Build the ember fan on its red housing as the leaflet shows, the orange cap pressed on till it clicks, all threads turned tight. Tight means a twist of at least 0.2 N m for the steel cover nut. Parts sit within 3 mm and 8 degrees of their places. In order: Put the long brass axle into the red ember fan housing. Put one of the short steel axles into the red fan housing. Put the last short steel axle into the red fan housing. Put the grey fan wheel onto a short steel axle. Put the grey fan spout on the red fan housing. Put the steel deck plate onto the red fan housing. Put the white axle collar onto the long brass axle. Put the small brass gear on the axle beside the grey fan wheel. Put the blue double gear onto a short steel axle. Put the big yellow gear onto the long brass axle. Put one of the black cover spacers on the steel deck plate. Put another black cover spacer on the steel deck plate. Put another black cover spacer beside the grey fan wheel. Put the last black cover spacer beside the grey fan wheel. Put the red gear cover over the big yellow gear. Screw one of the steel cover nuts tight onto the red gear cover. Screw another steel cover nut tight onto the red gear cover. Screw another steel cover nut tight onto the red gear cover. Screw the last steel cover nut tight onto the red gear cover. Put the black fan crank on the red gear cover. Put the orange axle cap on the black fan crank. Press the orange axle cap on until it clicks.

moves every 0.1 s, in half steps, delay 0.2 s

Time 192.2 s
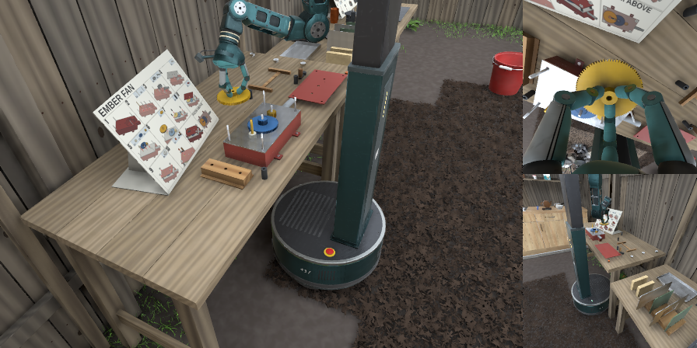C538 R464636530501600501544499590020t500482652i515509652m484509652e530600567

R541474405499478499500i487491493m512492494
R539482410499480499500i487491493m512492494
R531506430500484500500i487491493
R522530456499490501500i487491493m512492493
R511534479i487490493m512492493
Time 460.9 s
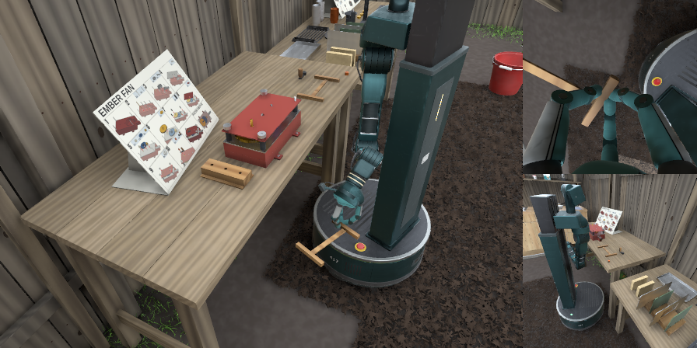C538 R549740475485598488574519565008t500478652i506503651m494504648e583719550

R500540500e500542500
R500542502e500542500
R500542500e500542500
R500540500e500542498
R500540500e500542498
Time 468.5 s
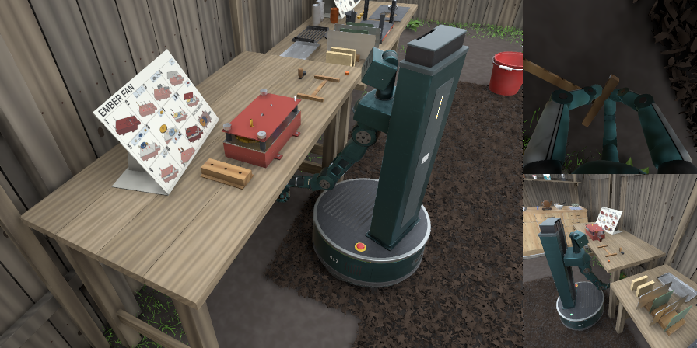C538 R501869645501600508500508400008t500478652i506503651m494504648e554787595

R507508552
R505506542500496500500
R502504530500496500500
R501502516
hold
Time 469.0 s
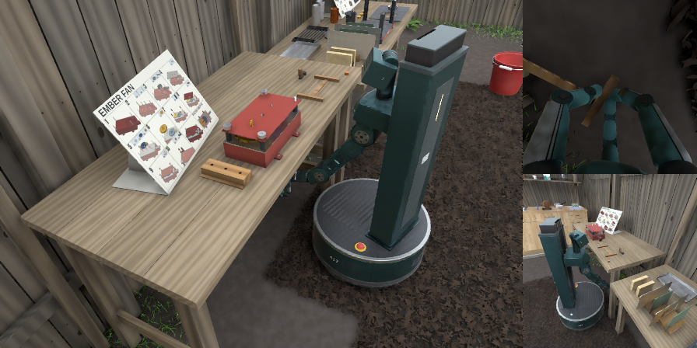C538 R503871658500600508504508400008t500478652i506503651m494504648e550783603

hold
hold
hold
hold
R502502498492500500500
R501504496482500500500
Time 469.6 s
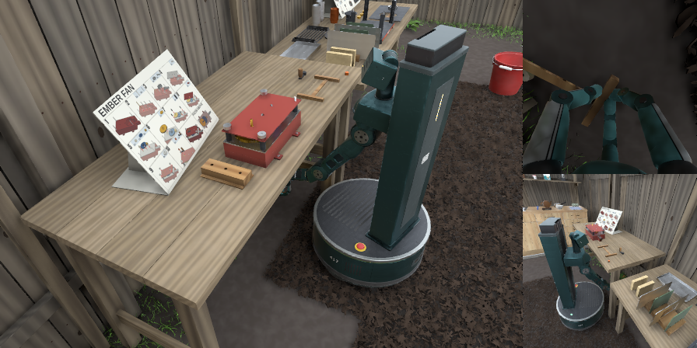C538 R503871659500600508505508400008t500478652i506503651m494504648e550783603

R499500494480500500500
R500498492482500500500
R500498490485500499500
R498500490492500500500
R498498490496500499500
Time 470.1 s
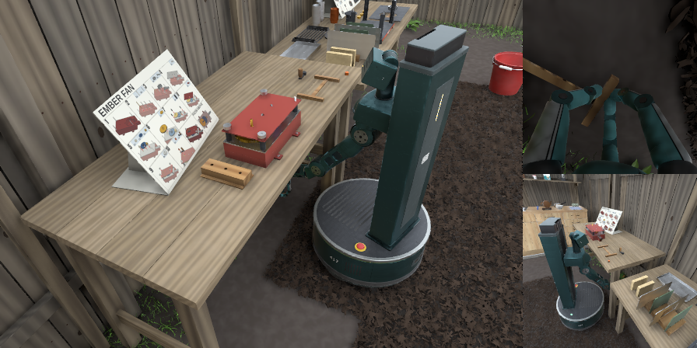C538 R503872657501600493505492400007t500478652i506503651m494504648e548780608

R499498488
R499500488498500500500
R501500487
R501498487
R501500487
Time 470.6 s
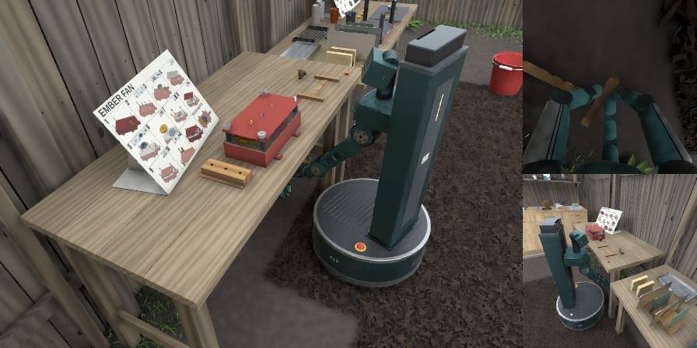C538 R503871654501600490505490401007t500478652i506503651m494504648e549781606

R500500490
R501500487498500500500
R501498487
R500498490
R500498490498500498500
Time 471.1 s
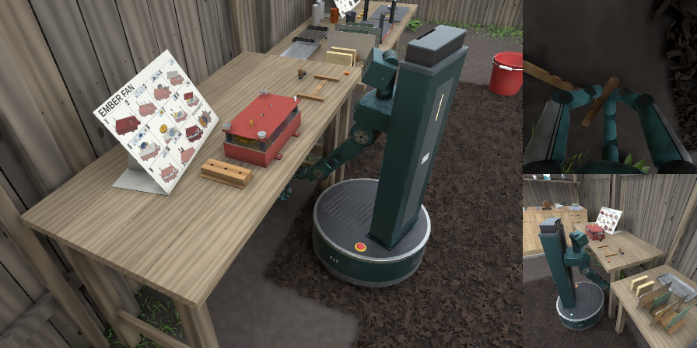C538 R503871650500599490505490401007t500478652i506503651m494504648e551783603

R499500488
R499500488
R501498487
R501498487
R499498488
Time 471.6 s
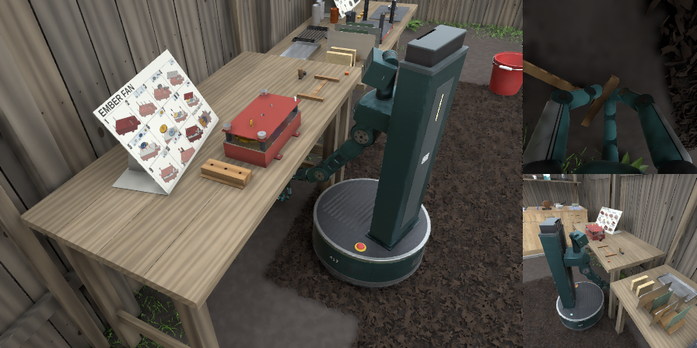C538 R503871647501599489505489401007t500478652i506503651m494504648e552785601

R500500492498500500500
R501500496
hold
hold
hold
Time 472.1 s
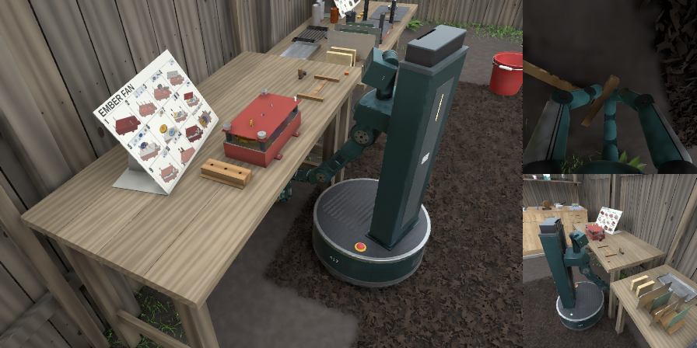C538 R503871645501599488505488401007t500478652i506503651m494504648e553786600

hold
R500500498
R500498492
R501498485
R501498484
R501498477498500500500
R500498473
R500496471496500499500
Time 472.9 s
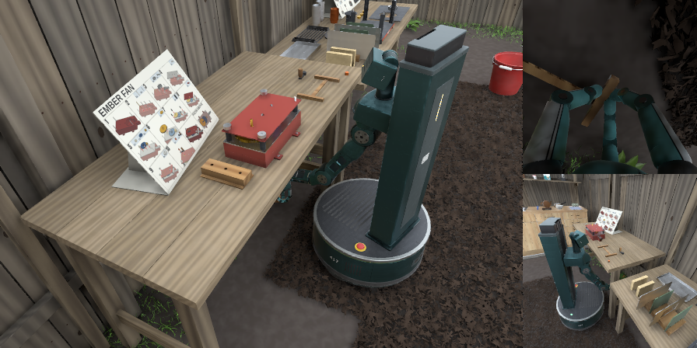C538 R503870643501599488505488401007t500478652i506503651m494504648e555787597

R502496471
R500496471
R502498473498500500500
R502498473
R500496471496500501500
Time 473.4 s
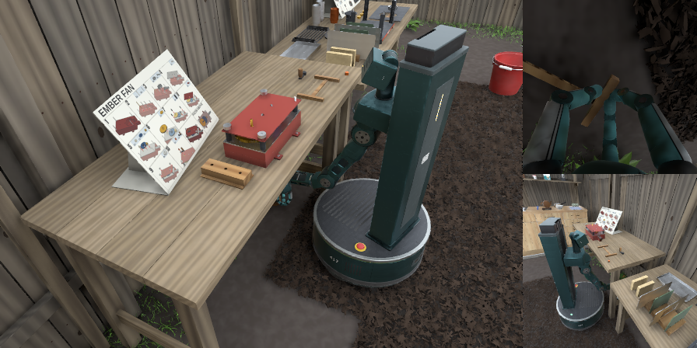C538 R503869635501599486505486401007t500478652i506503651m494504648e558789593

R500496471
R502498471
R502498471498498498500
R502498473
R500496473496500501500
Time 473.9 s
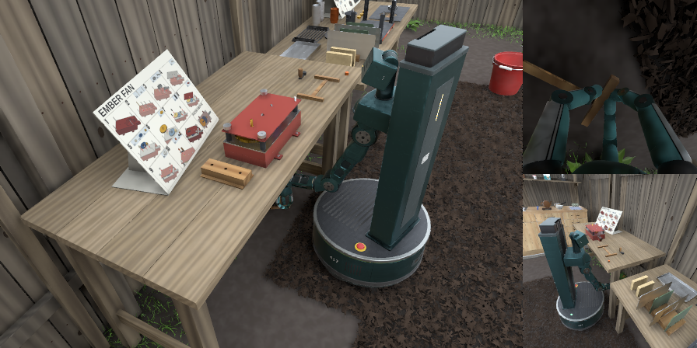C538 R504869627501599484505484401007t500478652i506503651m494504648e561791589

R500496471
R500496471
R502498471498500498500
R502496473
R500496473
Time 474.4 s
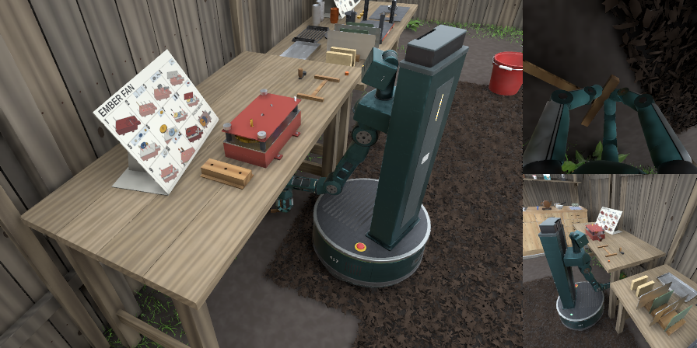C538 R504868620501598483505482402007t500478652i506503651m494504648e563793586

R500498473496500501500
R500498471
R502496471
R502496473498500498500
R501498475
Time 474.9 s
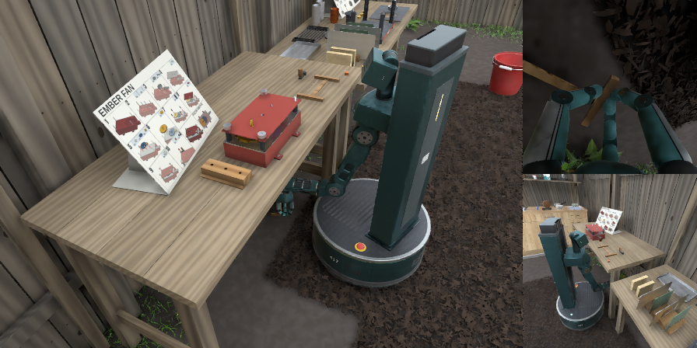C538 R504867612501598481505480402007t500478652i506503651m494504648e566794584

R500498480
R501498485498500500500
R500500490
hold
hold
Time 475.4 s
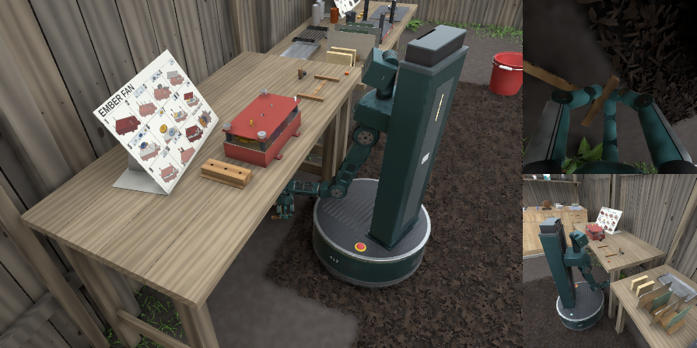C538 R505866607501598479505479402007t500478652i506503651m494504648e567794582

hold
R504492507502500500500
R505484513506500501500
R506472511511500502500
R505458503515498501500
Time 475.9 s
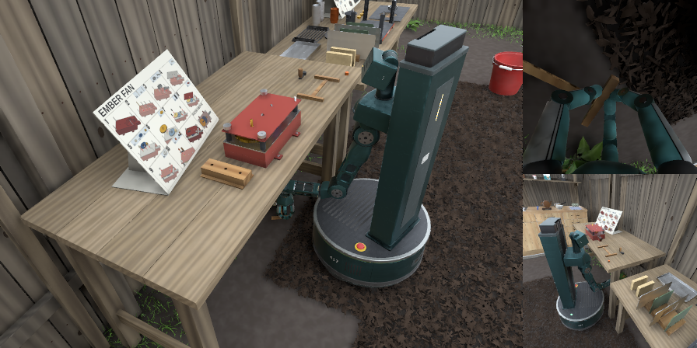C538 R505865608501598480505480402007t500478652i506503651m494504648e567794582

R502442491518496500500
R502434479519492502500
R506434454515482503500
R508438433511470502500
R510442422507464503500
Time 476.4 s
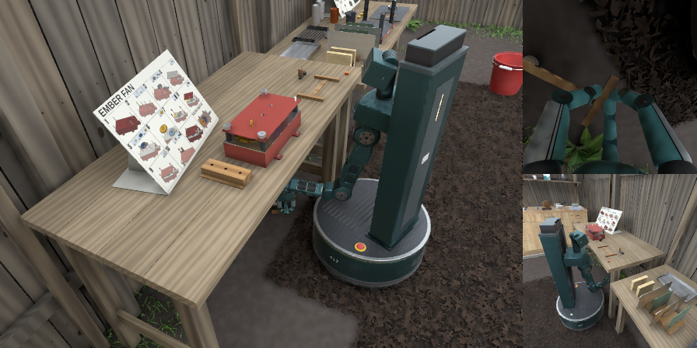C538 R506852606500600495509495401007t500478652i506503651m494504648e573796578

R509444418505462503500
R509448418504462501500
R511452420502462500500
R512456422502462500500
R512462422500460500500
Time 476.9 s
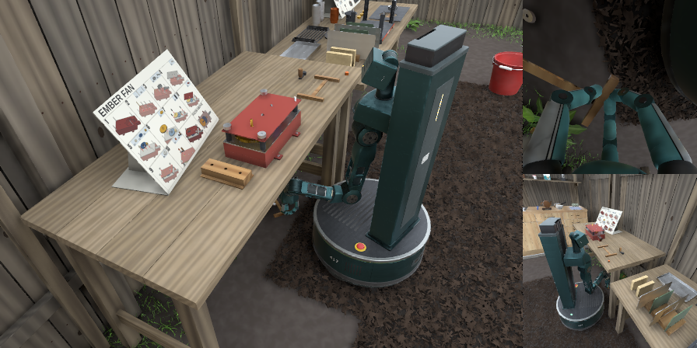C538 R508837585498600501541502409007t500478652i506503651m494504648e580797574

R514468421500462500500
R514472421500462500500
R516476421500462498500
R516480421498462498500
R518484422498462498500
